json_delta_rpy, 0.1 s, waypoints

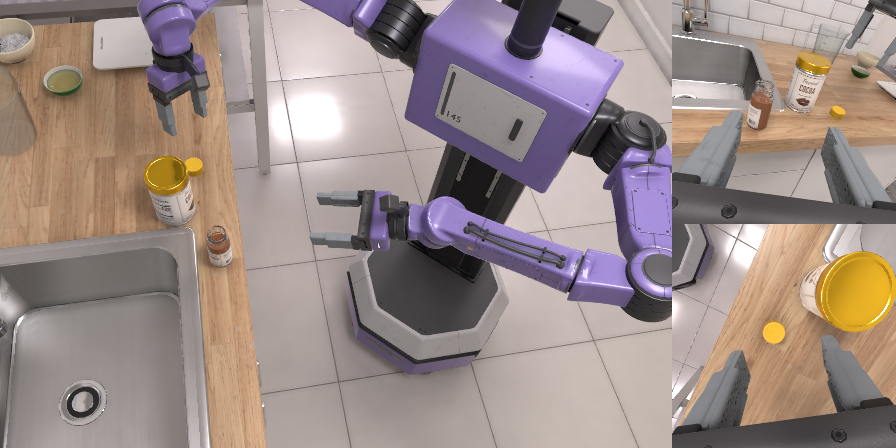R 466 -460 178, 13 11 -99, 99 -12 11, 64. L 483 -133 157, 42 -88 -23, -89 -45 7, 70. Camera 983 172 1079, -46 -26 -85, -57 82 6

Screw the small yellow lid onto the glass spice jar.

{"right": {"position": {"x": -6.6, "y": -12.8, "z": -65.1}, "rotation": {"roll": -5.2, "pitch": 5.7, "yaw": 16.7}}, "left": {"position": {"x": 50.3, "y": -74.2, "z": -60.3}, "rotation": {"roll": 2.3, "pitch": -1.1, "yaw": 5.5}}}
